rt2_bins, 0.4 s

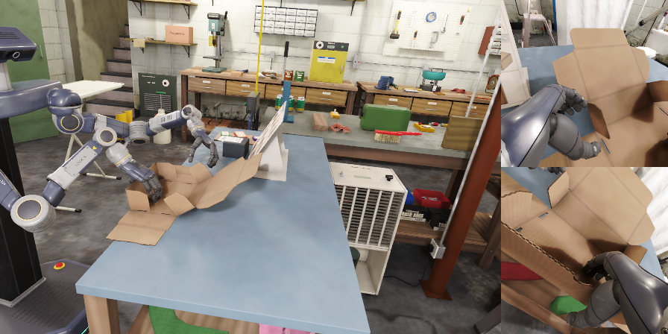R 520 63 16, 4 1 -100, 98 18 4, 74, tips 15 2 124, 21 92 125, 4 90 125, -12 92 122, -28 93 108. L 631 281 86, -1 -68 -74, -100 1 1, 64, tips 15 -7 124, 21 -86 126, 4 -86 125, -13 -87 122, -28 -89 109. Base. Camera 1120 -826 575, -23 90 -38, 96 27 7

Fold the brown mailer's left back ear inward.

0 128 128 128 128 128 128 65 127 127 128 128 128 128 128 129 128 128 128 128 128 128 128 137 109 141 74 110 125 85 128 128 128 128 128 128 128 128 128 128 128 128 128 128 128 128 128 128
